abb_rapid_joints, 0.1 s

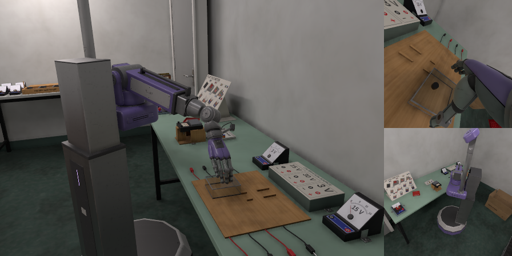R joints 86 77 31 -28 -49 50, 41 -599 78, 0 0 -100, -53 -85 0, 93, tips 15 -23 116, 21 116 111, 4 118 115, -13 119 111, -29 113 89. Torso joints 696. Base. Camera -777 -1274 606, 67 68 -31, 71 -71 -4
MoveAbsJ [85.6,76.6,30.8,-28.4,-48.9,50.1], vmax, fine, tool0;
g_MoveTo 93.1;
Set_thumb [14.6,-22.8,115.5];
Set_index [20.9,116.0,111.2];
Set_middle [3.9,117.8,115.2];
Set_ring [-12.7,118.7,111.5];
Set_little [-28.7,113.4,89.3];
Set_torso [696.2];
Set_base [0.0,0.0,0.0];

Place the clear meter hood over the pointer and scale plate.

MoveAbsJ [85.5,76.5,29.9,-28.5,-48.8,50.3], vmax, fine, tool0;
Set_thumb [15.3,-23.1,115.2];
Set_index [20.8,116.2,111.1];
Set_middle [3.9,117.9,115.1];
Set_ring [-12.8,118.8,111.3];
Set_little [-28.8,114.3,89.3];
